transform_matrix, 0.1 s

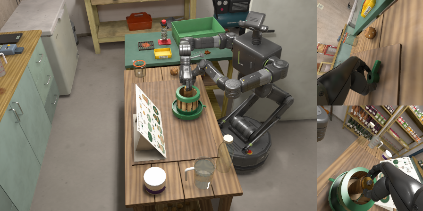R 579 -5 218, 0 0 -100, 50 87 0, 35, tips 15 21 124, 24 70 125, 6 71 125, -10 43 56, -22 42 51. L 429 -212 35, 32 12 -94, -34 94 0, 18, tips 15 -24 124, 15 -68 125, 7 -45 63, -10 -42 56, -22 -41 51. Base. Camera 1410 1124 1286, -36 -66 -66, -86 51 -4
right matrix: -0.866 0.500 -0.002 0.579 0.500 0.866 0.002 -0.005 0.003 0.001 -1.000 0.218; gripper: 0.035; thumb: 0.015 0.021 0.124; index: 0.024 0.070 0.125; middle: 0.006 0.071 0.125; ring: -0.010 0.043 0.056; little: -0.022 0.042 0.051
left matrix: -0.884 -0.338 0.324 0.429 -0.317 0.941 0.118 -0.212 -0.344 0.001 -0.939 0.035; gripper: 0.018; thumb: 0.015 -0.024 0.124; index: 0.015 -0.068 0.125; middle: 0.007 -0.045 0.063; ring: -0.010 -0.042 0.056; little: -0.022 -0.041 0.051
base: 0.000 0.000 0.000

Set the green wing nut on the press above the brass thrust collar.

right matrix: -0.866 0.500 -0.004 0.579 0.500 0.866 0.000 -0.005 0.004 -0.002 -1.000 0.217; gripper: 0.020; thumb: 0.016 0.037 0.121; index: 0.023 0.062 0.124; middle: 0.006 0.063 0.123; ring: -0.011 0.042 0.056
left matrix: -0.884 -0.338 0.323 0.429 -0.317 0.941 0.117 -0.212 -0.344 0.001 -0.939 0.035; gripper: 0.003; thumb: 0.017 -0.045 0.118; index: 0.018 -0.048 0.119; middle: 0.007 -0.045 0.062; ring: -0.010 -0.043 0.056; little: -0.021 -0.041 0.051
